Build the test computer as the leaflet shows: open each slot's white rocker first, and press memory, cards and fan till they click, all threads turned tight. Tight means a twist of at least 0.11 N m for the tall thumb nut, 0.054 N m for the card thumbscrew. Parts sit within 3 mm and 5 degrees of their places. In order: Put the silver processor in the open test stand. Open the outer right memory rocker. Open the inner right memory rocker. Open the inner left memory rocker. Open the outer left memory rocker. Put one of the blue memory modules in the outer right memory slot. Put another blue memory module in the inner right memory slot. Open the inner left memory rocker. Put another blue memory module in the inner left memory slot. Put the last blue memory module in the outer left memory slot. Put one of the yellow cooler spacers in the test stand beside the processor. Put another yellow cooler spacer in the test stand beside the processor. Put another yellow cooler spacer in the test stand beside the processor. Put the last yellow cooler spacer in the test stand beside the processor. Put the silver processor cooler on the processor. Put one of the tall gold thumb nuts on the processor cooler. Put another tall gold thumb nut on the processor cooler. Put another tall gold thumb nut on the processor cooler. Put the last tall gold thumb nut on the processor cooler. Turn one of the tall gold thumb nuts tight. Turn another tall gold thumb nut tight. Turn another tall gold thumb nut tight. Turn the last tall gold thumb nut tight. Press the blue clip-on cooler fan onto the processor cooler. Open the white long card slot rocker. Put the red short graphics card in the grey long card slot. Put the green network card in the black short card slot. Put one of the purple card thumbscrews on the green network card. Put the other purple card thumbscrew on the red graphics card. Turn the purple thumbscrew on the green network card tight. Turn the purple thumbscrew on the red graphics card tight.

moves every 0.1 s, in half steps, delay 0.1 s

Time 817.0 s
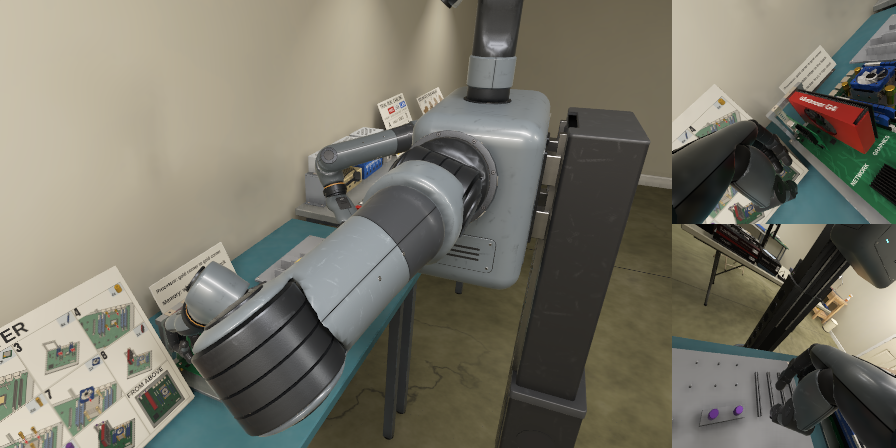C525 R509648534500600500546500411009t517528624i525564625m506544575r487540567e576569551 L438642413500600499575500433020t516471623i525435625m506435625r487459567e486558319

R515530522500492500500
R510534511500494500500
R504522505
hold
L500500500500502500500
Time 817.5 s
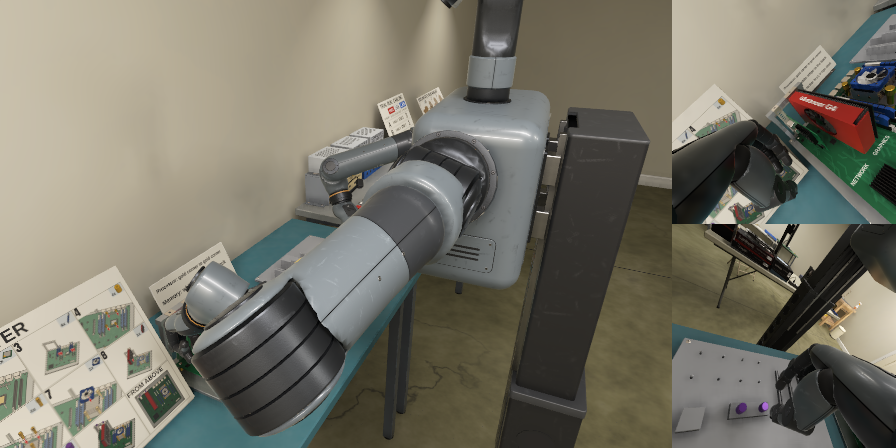C525 R513655540500600500551500414009t517528624i525564625m506544575r487540567e576572550 L438642413500600499575499433020t516471623i525435625m506435625r487459567e486558319

hold
R500500500
hold
hold
R500518500
R501536497
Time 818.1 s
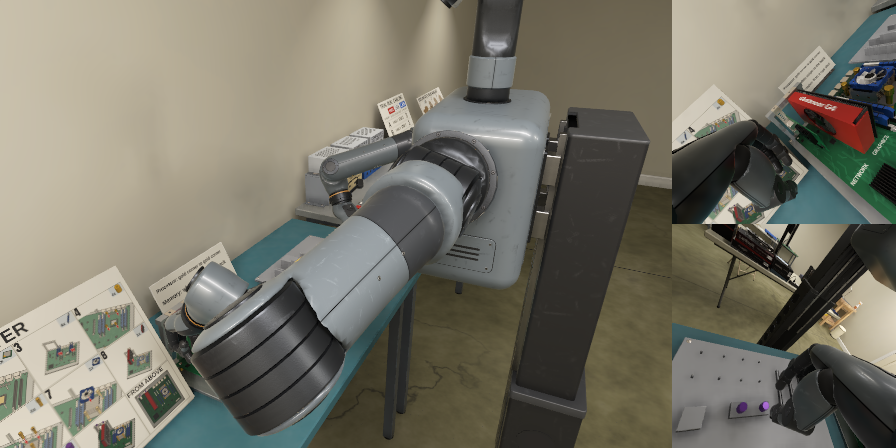C525 R513655540500600500551500414009t517528624i525564625m506544575r487540567e576572550 L438642413500600499574499433020t516471623i525435625m506435625r487459567e486558319

R501540497
R500538500
R500534500
R500528500
R500516500502500499500
